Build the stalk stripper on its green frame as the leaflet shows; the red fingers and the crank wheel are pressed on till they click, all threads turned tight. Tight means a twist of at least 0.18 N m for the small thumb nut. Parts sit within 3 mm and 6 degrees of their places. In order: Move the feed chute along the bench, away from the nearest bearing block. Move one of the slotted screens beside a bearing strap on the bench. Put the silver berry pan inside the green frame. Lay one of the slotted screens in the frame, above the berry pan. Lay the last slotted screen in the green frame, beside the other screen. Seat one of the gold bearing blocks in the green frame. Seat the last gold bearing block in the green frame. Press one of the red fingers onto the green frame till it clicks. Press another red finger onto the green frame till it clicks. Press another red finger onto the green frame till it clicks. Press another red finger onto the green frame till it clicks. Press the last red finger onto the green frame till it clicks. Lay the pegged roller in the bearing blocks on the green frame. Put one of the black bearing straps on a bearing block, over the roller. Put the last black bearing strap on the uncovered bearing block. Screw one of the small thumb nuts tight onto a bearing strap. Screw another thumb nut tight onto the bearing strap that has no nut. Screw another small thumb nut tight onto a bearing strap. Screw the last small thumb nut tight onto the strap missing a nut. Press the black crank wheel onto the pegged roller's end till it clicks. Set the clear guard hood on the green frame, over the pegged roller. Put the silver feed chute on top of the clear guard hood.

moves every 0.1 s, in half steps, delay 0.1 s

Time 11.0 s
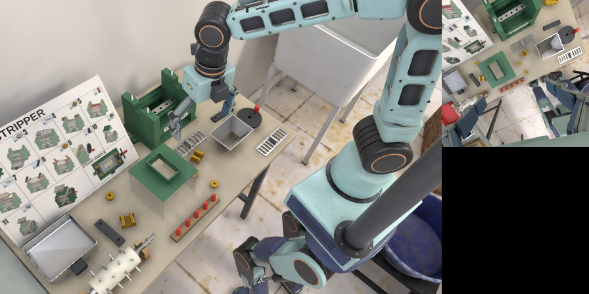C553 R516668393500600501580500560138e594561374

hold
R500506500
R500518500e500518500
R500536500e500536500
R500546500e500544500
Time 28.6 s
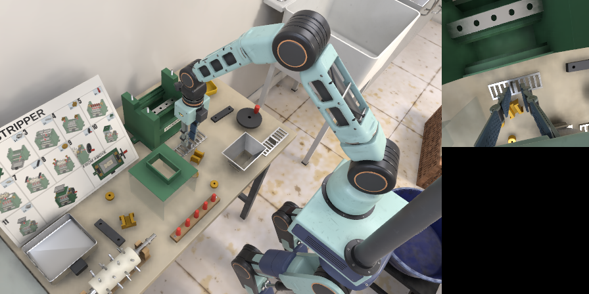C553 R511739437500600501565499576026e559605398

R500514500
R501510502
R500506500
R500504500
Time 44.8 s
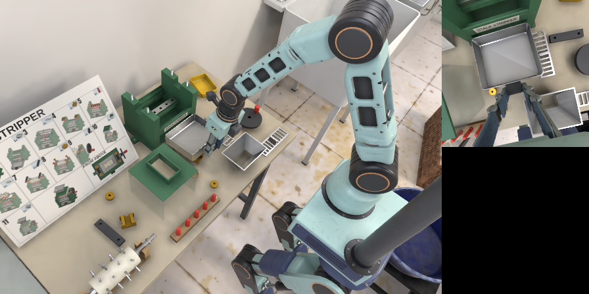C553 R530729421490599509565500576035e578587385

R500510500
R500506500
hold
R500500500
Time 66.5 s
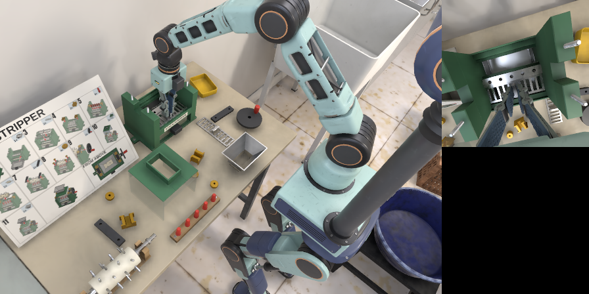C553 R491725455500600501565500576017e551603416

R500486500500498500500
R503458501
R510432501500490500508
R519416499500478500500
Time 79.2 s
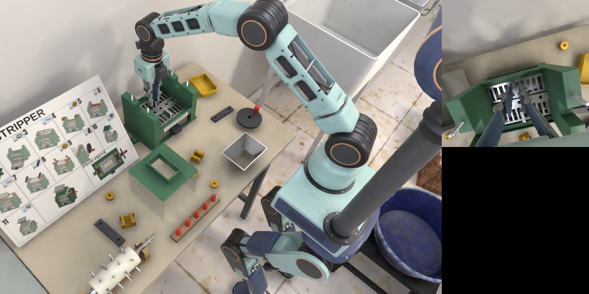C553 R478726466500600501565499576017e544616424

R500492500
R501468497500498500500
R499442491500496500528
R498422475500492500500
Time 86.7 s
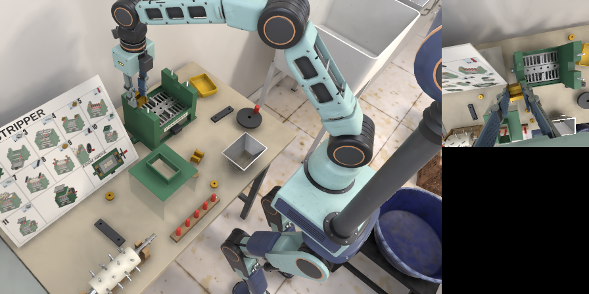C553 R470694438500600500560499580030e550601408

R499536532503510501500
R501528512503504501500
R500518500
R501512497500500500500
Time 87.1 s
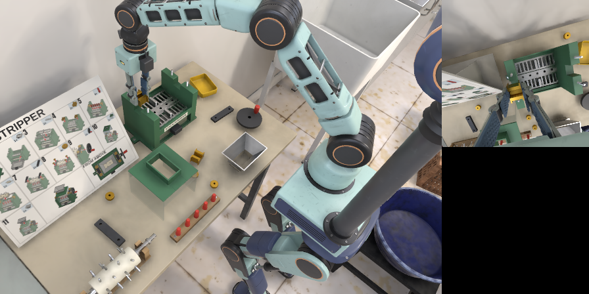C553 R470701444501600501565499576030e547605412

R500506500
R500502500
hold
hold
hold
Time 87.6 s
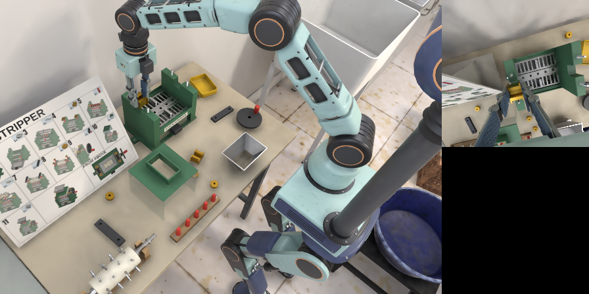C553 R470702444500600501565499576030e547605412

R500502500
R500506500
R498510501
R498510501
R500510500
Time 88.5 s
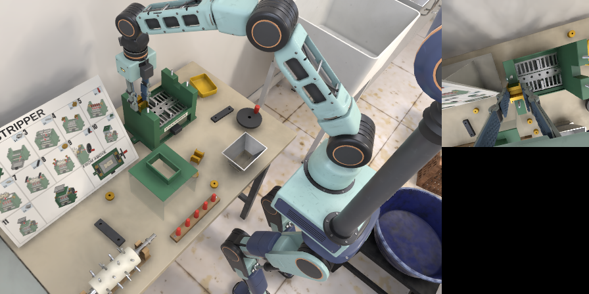C553 R470707444500600501565499576030e546606412

R502510499
R500510500
R500510500
R500510500
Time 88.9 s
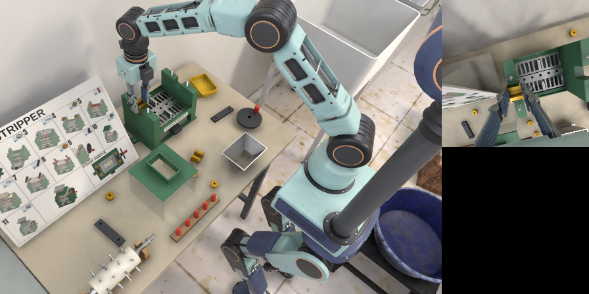C553 R470709444501600501565499576030e545607413

R500510500
R500510500
R500510500
R500508500
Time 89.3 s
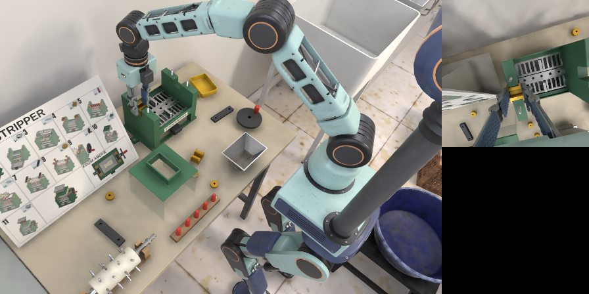C553 R470712444501600501565499576030e545608413

R500506500
R500508500
hold
R500500500500500500500
hold
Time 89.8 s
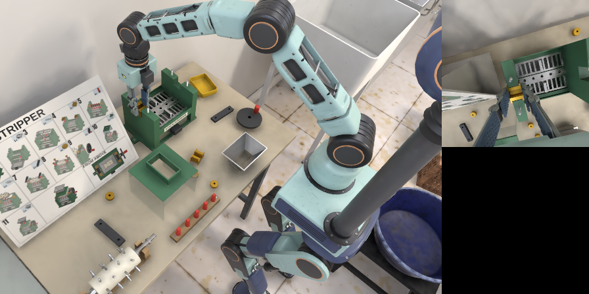C553 R470712444500600501565499576030e545608413

hold
hold
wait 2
R500502500499500498510
R500502500499500498509
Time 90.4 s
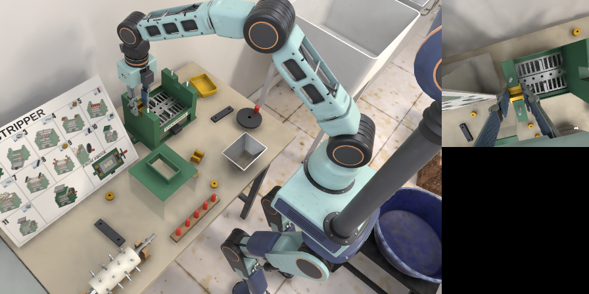C553 R470712444500600501565499576030e545608413

hold
R500498500
R500494500
R500472500
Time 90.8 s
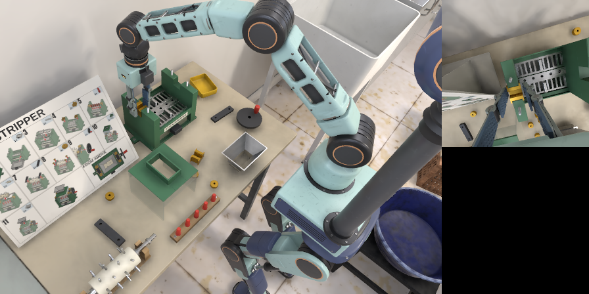C553 R470712444501600500565499576039e545608413

R502444499500502500506
R511416495500508500500
R522408490500516500500
R535428484500526500500
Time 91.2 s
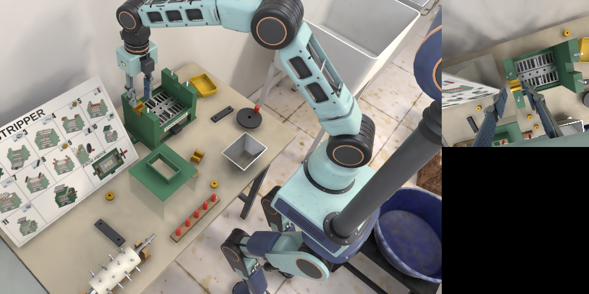C553 R472698443500600501568500573045e548604411

R545454482499534498500
R549474479499538498500
R549484479499538498500
R549492479501538497500
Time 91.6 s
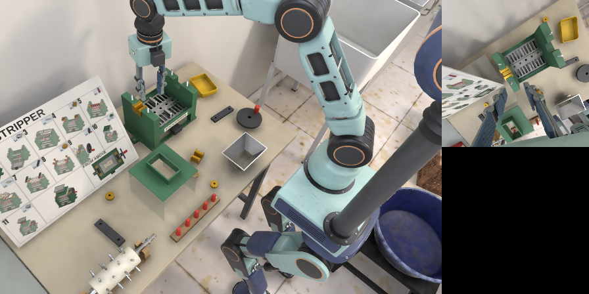C553 R483688439500600500587500550045e560592405

R549500479501538497500
R550510478500538500500
R549520479500538500500
R549530479499538498500
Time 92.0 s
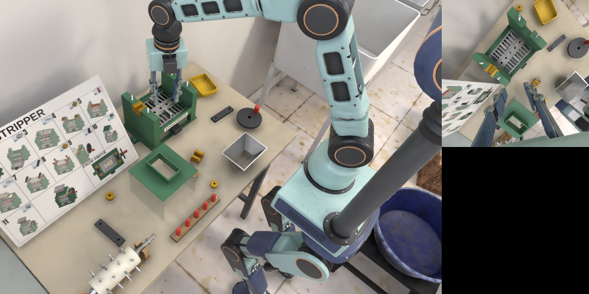C553 R492690435499600501596500526045e566588401

R548538478499538498500
R549544479500538500500
R549548479500538500500
R550556478499538498500
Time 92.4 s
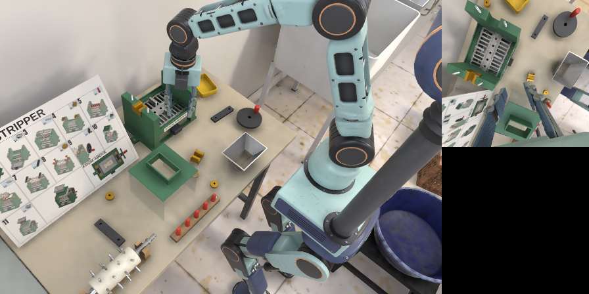C553 R503699430500600500600500497045e571585398

R549556479499538498500
R549562479502538499500
R547570481502536499500
R537574483500528500500
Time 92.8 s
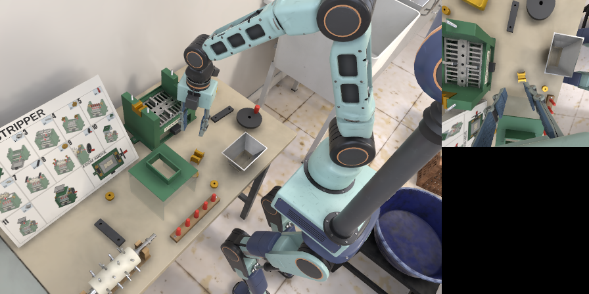C553 R515714425500600501594500466045e572584396

R526574488500520500500
R514558493500510500500
R505538497
R501522502500500500500
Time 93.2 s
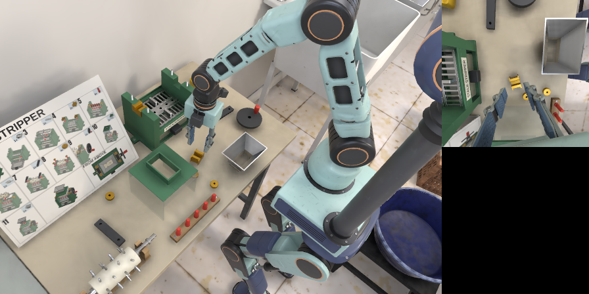C553 R519726423500600501590500457045e567587396

R501514502
R500508500
R500504500
R500502500
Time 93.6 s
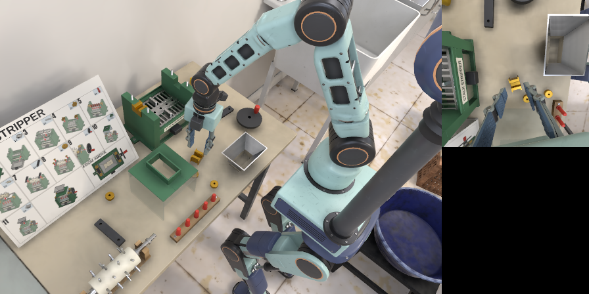C553 R519729423500600501590500457045e564588397

hold
hold
R498520501
R498540501
R501548502
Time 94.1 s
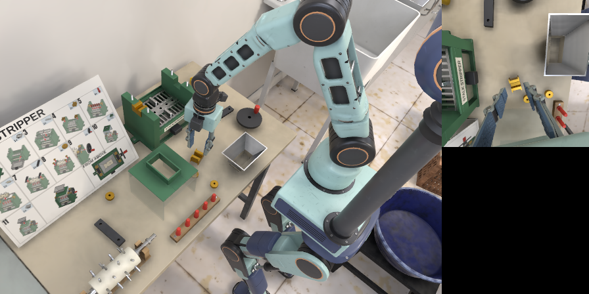C553 R519731423500600501590500457045e563589398

R500544500
R500536500
R500524500
R500514500
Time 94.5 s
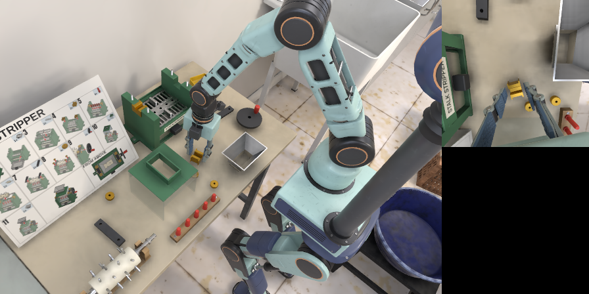C553 R518740423500600501590500457045e556594400

R500510500
R500506500
R500504500
hold
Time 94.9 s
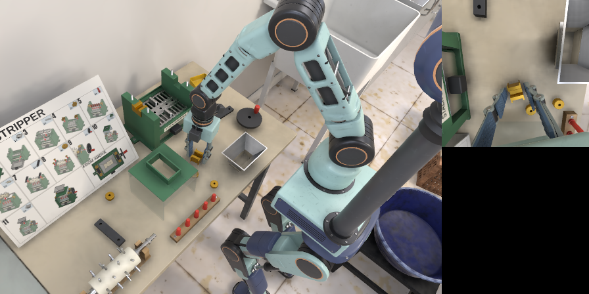C553 R519743423500600501590500457045e554596401

R500500500500500500460
R500500500500500500460
R500500500500500500460
R500500500500500500464
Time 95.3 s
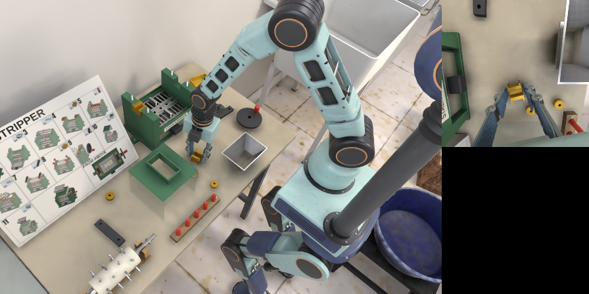C553 R519743423500600501590500457031e554596401

hold
hold
hold
hold
R498472501
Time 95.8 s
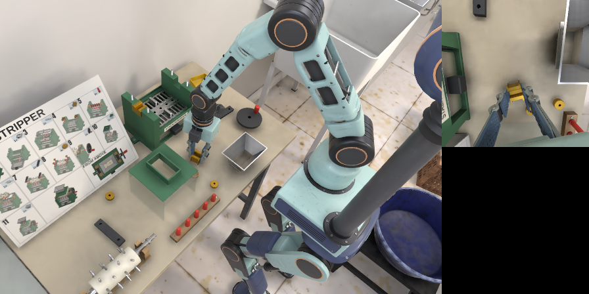C553 R519743423500600501590500457030e554596401

R498442504500496500500
R493416519500486500500
R489406534500478500500
R482408546499470498500
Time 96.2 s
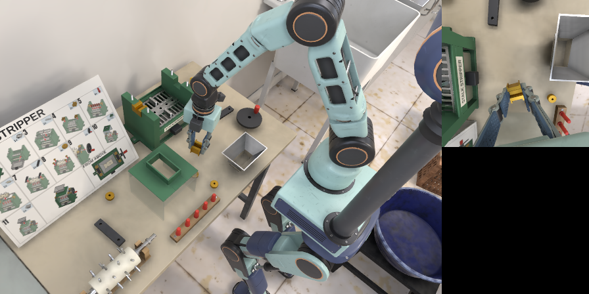C553 R518729426500600501593500463030e561590399

R480418552499464498500
R479426555500462500500
R479430555500460500500
R481432554500462500500
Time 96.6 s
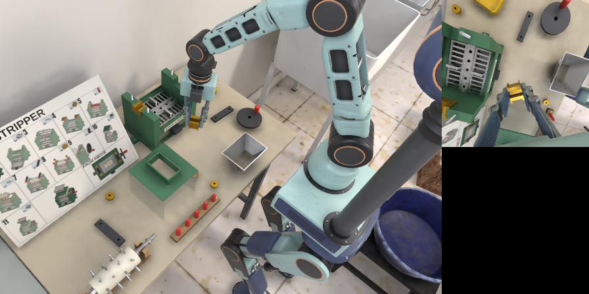C553 R513712437500600500599500489030e570586401

R479432555500462500500
R479432555501462502500
R479436555501462502500
R479442555500462500500
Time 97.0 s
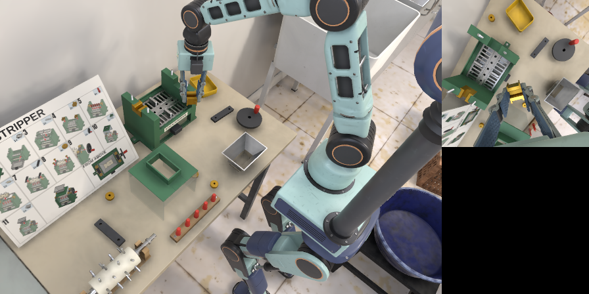C553 R509697449500600500598500519030e572585405

R478452553500462500500
R479468555500462500500
R481482554500464500500
R480492552501464502500
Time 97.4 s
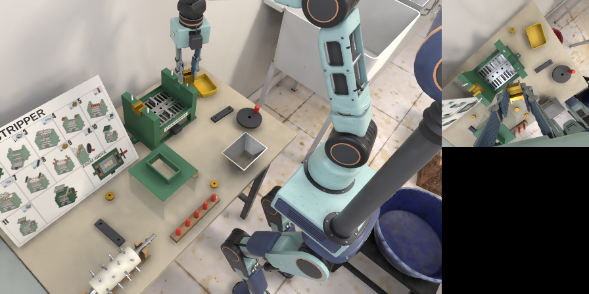C553 R505688461501600500589499546030e570588411

R479498555501462502500
R481506554501462502500
R481518551501464502500
R487542535501474502500
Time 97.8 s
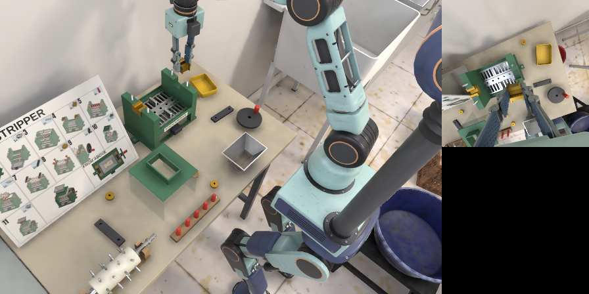C553 R500689474501600500570499572030e564595421

R492562520500486500500
R497556507
R499536503
R502520499501500502500
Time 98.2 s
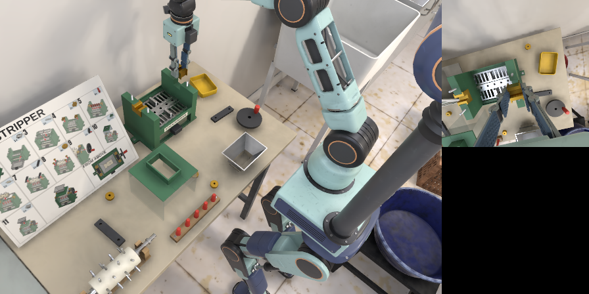C553 R499700477501600500565499576030e561599425

R502514499
R500506500
R500502500
hold
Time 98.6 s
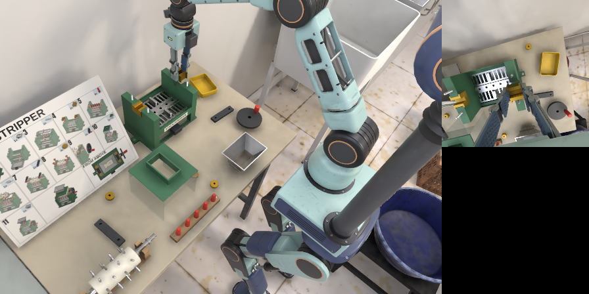C553 R499702477501600500565500576030e561599425

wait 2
R500502500
R500506500
R500510500
R500510500
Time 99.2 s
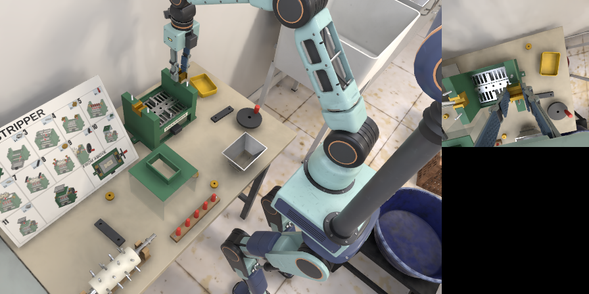C553 R499703477501600500565500576030e561600425

R500510500
R500510500
R502510499
R500512500
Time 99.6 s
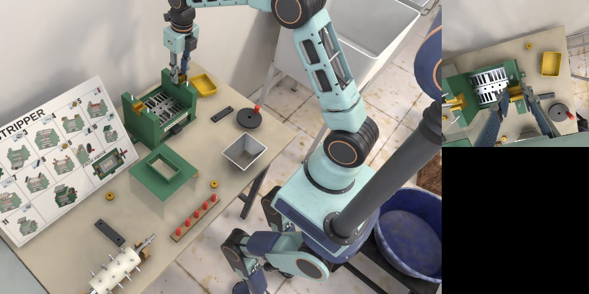C553 R499706477501600500565500576030e560600426

R500512500
R500510500
R500510500
R500510500
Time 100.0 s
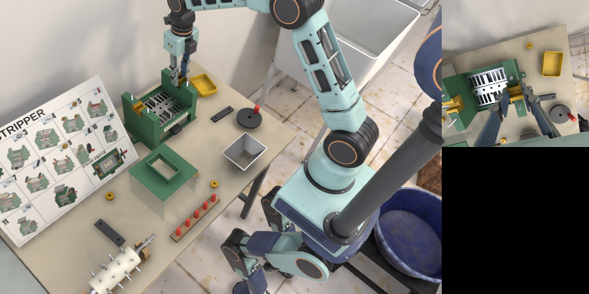C553 R499709477501600500565500576030e559601426

R500510500
R500508500
R500508500
R500510500
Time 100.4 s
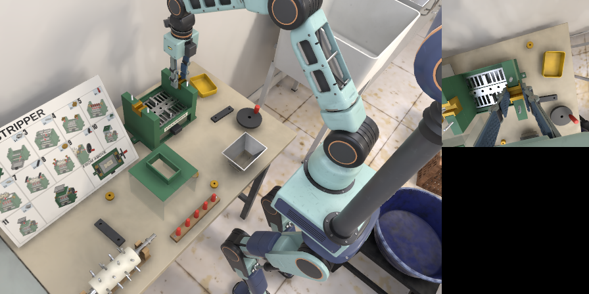C553 R499711477501600500565500576030e559602427

R500510500
R500510500
hold
R500500500
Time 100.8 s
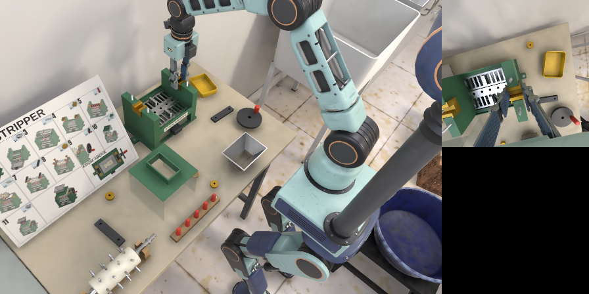C553 R499712477501600501565499576030e558602427

hold
hold
hold
hold
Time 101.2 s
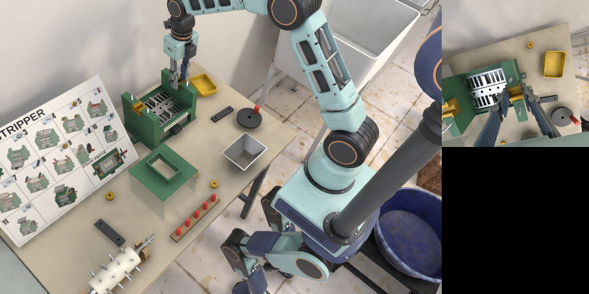C553 R499712477500600500565500576030e558602427

hold
R500502500500500500510
R500502500500500500509
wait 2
R500486500
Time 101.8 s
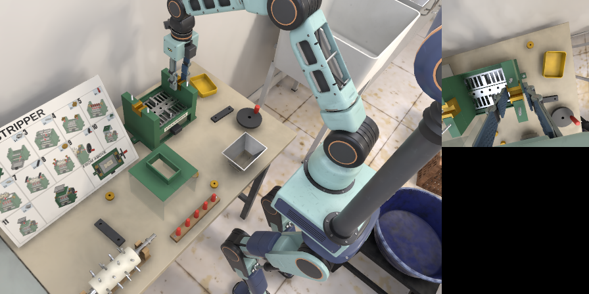C553 R499712477500600500565499576039e558602427

R499462498
R501438490500498500486
R503418476500492500500
R503420455500482500500
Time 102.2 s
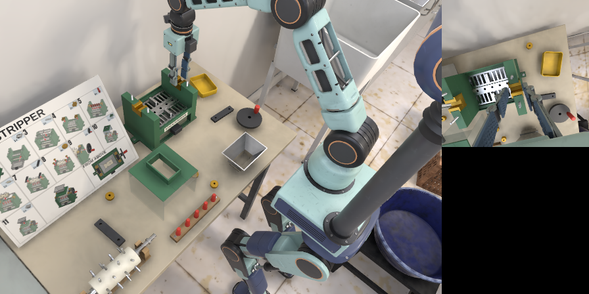C553 R499703475500600500564500577028e562597423

R505444425500472500500
R507474406500466500500
R507492399499464498500
R508502401499464498500
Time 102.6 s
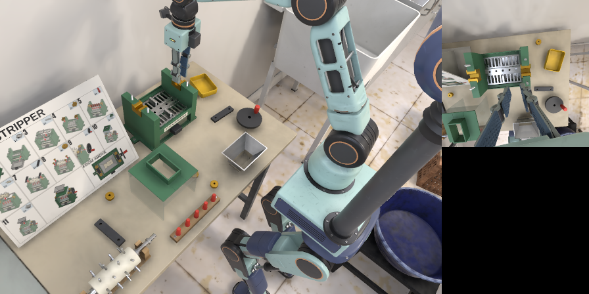C553 R500692461500600501549499587025e568591416

R507506402499462498500
R507506402499462498500
R507506399500464500500
R507506399500464500500
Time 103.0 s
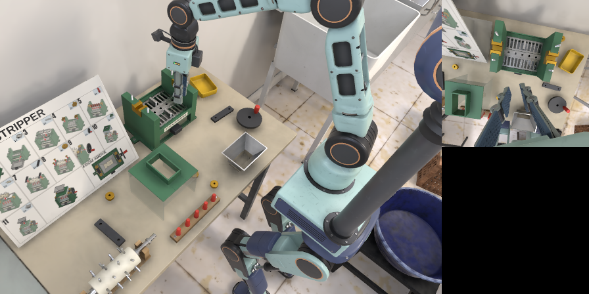C553 R501693440500600501523499597025e573585407

R507504402499464498500
R507506402497464499500
R508506401497464499500
R509506402499464498500
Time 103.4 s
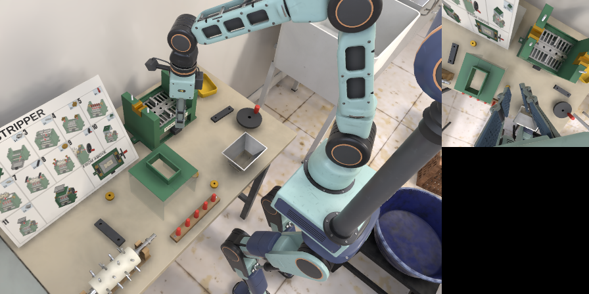C553 R503695415500600501492499600025e578582399

R507506402500462500500
R507506402498462501500
R507504402497464499500
R508506401499464498500
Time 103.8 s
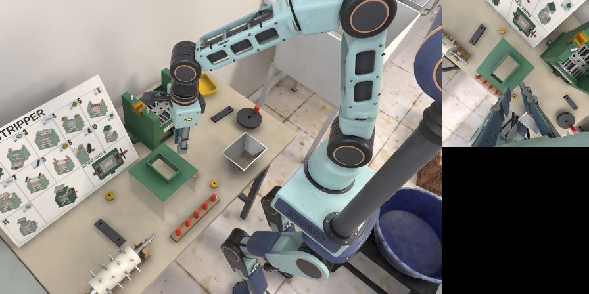C553 R504696396500600501467499594025e580581395

R507510399500464500500
R508520403500464500500
R508538411497466499500
R505558417497470499500
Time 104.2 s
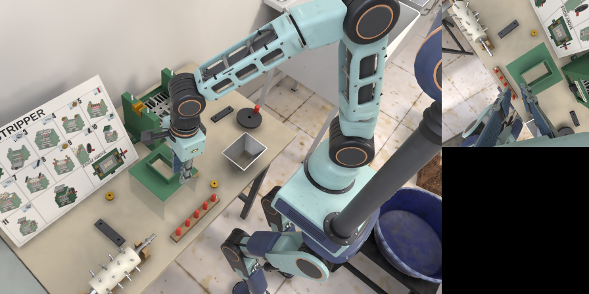C553 R506699372500600501440499580025e575582390

R504572427498474501500
R504576442498478501500
R504572459498484501500
R501560476500492500500
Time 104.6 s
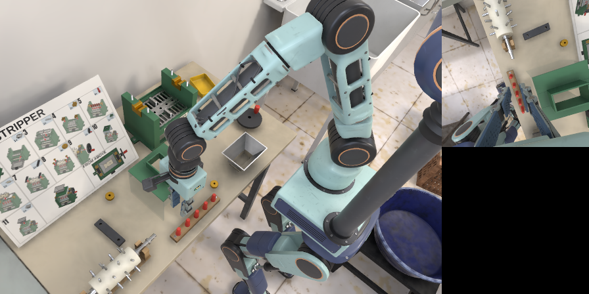C553 R507713358500600501427500568025e566586388

R501542490
R501528497
R502516499498500501500
R500510500
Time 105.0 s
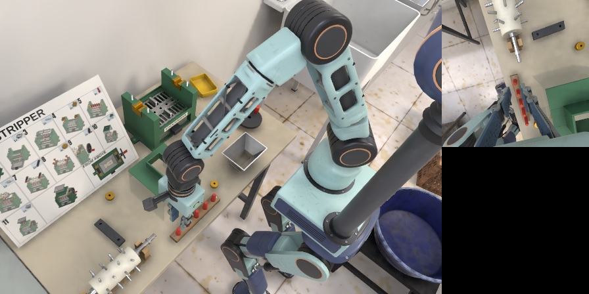C553 R507723355501600501424500565025e559591386

R500506500
hold
R500502500
hold
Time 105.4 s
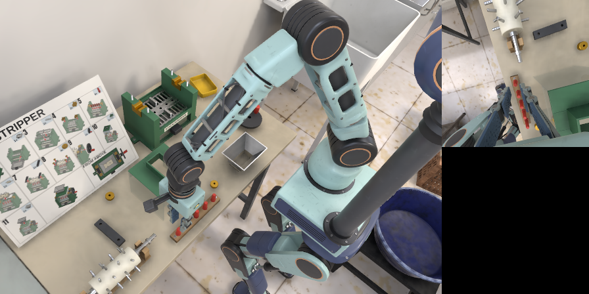C553 R507725355500600500424500565025e559591386

hold
hold
R500520500
R497540499
R499550498500498500500
